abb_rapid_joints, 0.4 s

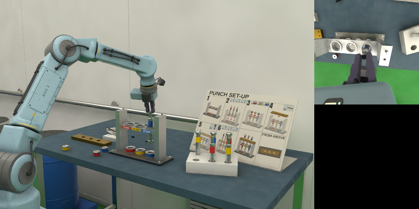R joints -14 32 -36 82 15 69 117, 658 -62 215, 32 10 -94, 25 -97 -2, 12. Torso joints 376. Base. Camera -463 -901 497, 80 58 -18, 59 -81 0
MoveAbsJ [-14.0,31.6,-36.2,81.9,15.2,68.6,116.8], vmax, fine, tool0;
g_MoveTo 11.9;
Set_torso [376.5];
Set_base [0.0,0.0,0.0];

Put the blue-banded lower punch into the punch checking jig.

MoveAbsJ [-13.5,33.7,-34.6,87.4,21.0,60.4,115.3], vmax, fine, tool0;
g_MoveTo 0.0;
Set_base [-0.3,0.0,0.0];
